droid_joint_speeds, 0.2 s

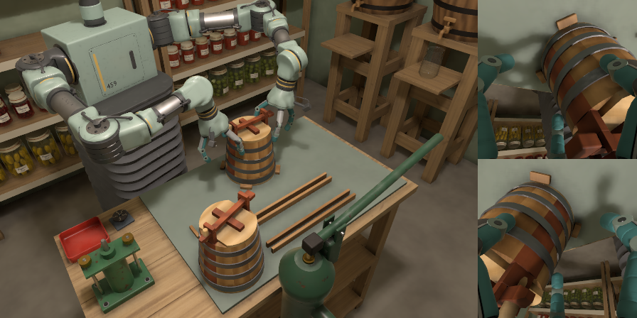R joints 83 8 -85 99 -130 95 48, 457 102 148, 8 26 -96, -97 -22 -14, 110, tips 0 -63 147, 55 31 147, -54 31 147. L joints 98 52 -107 91 -96 88 -38, 510 282 147, -8 -26 -96, 70 -71 14, 110, tips 0 63 147, 55 -31 146, -54 -31 146. Torso joints 376. Base. Camera 1116 -499 856, -54 54 -65, 73 68 -4

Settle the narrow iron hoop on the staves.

[0.00, -0.06, 0.00, -0.07, 0.00, -0.01, -0.01, 0.23, 0.000, 0.000, 0.000, 0.000, 0.000, 0.000, 0.000, 0.000, 0.000, 0.00, -0.01, 0.01, 0.04, -0.01, -0.01, 0.06, 0.22, 0.000, 0.000, 0.000, 0.000, 0.000, 0.000, 0.000, 0.000, 0.000, 0.000, 0.000, 0.000, 0.00]
